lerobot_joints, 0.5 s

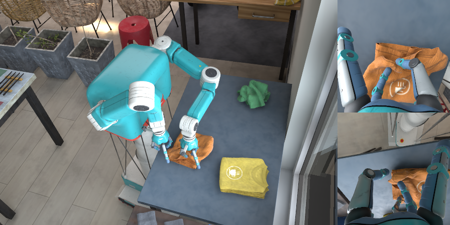R joints 135 29 -133 144 80 -24 81, 240 -145 89, 0 0 -100, 70 71 0, 30, tips 0 -22 123, 96 0 109, 0 21 124, -97 0 108. L joints 83 6 -77 82 -100 80 -35, 367 -110 53, -1 -11 -99, -58 -81 10, 18, tips 0 15 123, 96 0 109, 0 -16 124, -96 0 109. Torso joints 418. Base. Camera 841 -870 1369, -40 54 -74, 87 48 -12
{"right_j1.pos": 135.1, "right_j2.pos": 28.8, "right_j3.pos": -133.4, "right_j4.pos": 143.8, "right_j5.pos": 80.3, "right_j6.pos": -24.0, "right_j7.pos": 81.3, "right_grip.pos": 24, "right_thumb_x.pos": 0.0, "right_thumb_y.pos": -22.0, "right_thumb_z.pos": 123.0, "right_index_x.pos": 96.0, "right_index_y.pos": 0.0, "right_index_z.pos": 108.8, "right_middle_x.pos": 0.0, "right_middle_y.pos": 21.4, "right_middle_z.pos": 123.5, "right_ring_x.pos": -96.6, "right_ring_y.pos": 0.0, "right_ring_z.pos": 108.3, "left_j1.pos": 83.4, "left_j2.pos": 6.1, "left_j3.pos": -76.5, "left_j4.pos": 81.7, "left_j5.pos": -100.4, "left_j6.pos": 80.0, "left_j7.pos": -34.7, "left_grip.pos": 14, "left_thumb_x.pos": 0.0, "left_thumb_y.pos": 15.2, "left_thumb_z.pos": 123.1, "left_index_x.pos": 95.6, "left_index_y.pos": 0.0, "left_index_z.pos": 108.9, "left_middle_x.pos": 0.0, "left_middle_y.pos": -15.9, "left_middle_z.pos": 123.6, "left_ring_x.pos": -95.8, "left_ring_y.pos": 0.0, "left_ring_z.pos": 108.7, "t1.pos": 418.2, "forward.pos": 0.0, "left.pos": 0.0, "turn_left.pos": 0.0}

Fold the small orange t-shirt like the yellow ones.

{"right_j1.pos": 135.1, "right_j2.pos": 28.8, "right_j3.pos": -133.4, "right_j4.pos": 143.8, "right_j5.pos": 80.3, "right_j6.pos": -24.0, "right_j7.pos": 81.3, "right_grip.pos": 24, "right_thumb_x.pos": 0.0, "right_thumb_y.pos": -21.8, "right_thumb_z.pos": 123.7, "right_index_x.pos": 96.1, "right_index_y.pos": 0.0, "right_index_z.pos": 108.9, "right_middle_x.pos": 0.0, "right_middle_y.pos": 21.5, "right_middle_z.pos": 123.5, "right_ring_x.pos": -96.7, "right_ring_y.pos": 0.0, "right_ring_z.pos": 108.5, "left_j1.pos": 83.4, "left_j2.pos": 6.1, "left_j3.pos": -76.5, "left_j4.pos": 81.7, "left_j5.pos": -100.4, "left_j6.pos": 79.9, "left_j7.pos": -34.7, "left_grip.pos": 0, "left_thumb_x.pos": 0.0, "left_thumb_y.pos": 5.7, "left_thumb_z.pos": 123.2, "left_index_x.pos": 95.9, "left_index_y.pos": 0.0, "left_index_z.pos": 108.6, "left_middle_x.pos": 0.0, "left_middle_y.pos": -5.1, "left_middle_z.pos": 123.6, "left_ring_x.pos": -96.1, "left_ring_y.pos": 0.0, "left_ring_z.pos": 108.5, "t1.pos": 418.2, "forward.pos": -0.2, "left.pos": 0.0, "turn_left.pos": 0.0}
